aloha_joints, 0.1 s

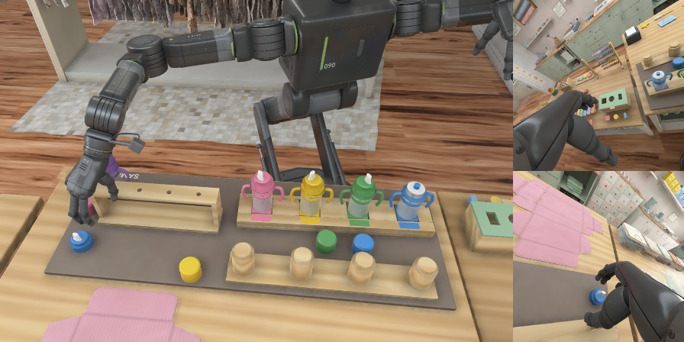R joints 113 101 -100 82 67 -65 34, 358 -731 141, 0 1 -100, 65 -76 -1, 65, tips 15 7 124, 24 86 126, 7 87 126, -10 40 66, -21 39 59. L joints 117 63 -63 126 92 -105 62, 373 243 352, 0 0 -100, -100 0 0, 96, tips 15 12 123, 21 -106 124, 4 -106 125, -13 -107 122, -28 -104 102. Torso joints 228. Base. Camera 1028 -556 855, -67 20 -71, 30 95 -1
[2.039, 1.099, -1.096, 2.198, 1.601, -1.827, 1.075, 1.00, 0.015, 0.012, 0.123, 0.021, -0.106, 0.124, 0.004, -0.106, 0.125, -0.013, -0.107, 0.122, -0.028, -0.104, 0.102, 1.967, 1.759, -1.748, 1.438, 1.161, -1.130, 0.600, 0.67, 0.015, 0.007, 0.124, 0.024, 0.086, 0.126, 0.007, 0.087, 0.126, -0.010, 0.040, 0.066, -0.021, 0.039, 0.059, 0.228, 0.000, 0.000, 0.000]

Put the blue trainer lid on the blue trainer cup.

[2.035, 1.101, -1.098, 2.200, 1.599, -1.824, 1.074, 1.00, 0.015, 0.012, 0.123, 0.021, -0.106, 0.124, 0.004, -0.106, 0.125, -0.013, -0.107, 0.122, -0.028, -0.104, 0.102, 1.984, 1.716, -1.839, 1.222, 1.238, -1.004, 0.473, 0.68, 0.015, 0.007, 0.124, 0.024, 0.087, 0.126, 0.007, 0.087, 0.126, -0.010, 0.040, 0.065, -0.022, 0.039, 0.059, 0.229, 0.000, 0.000, 0.000]
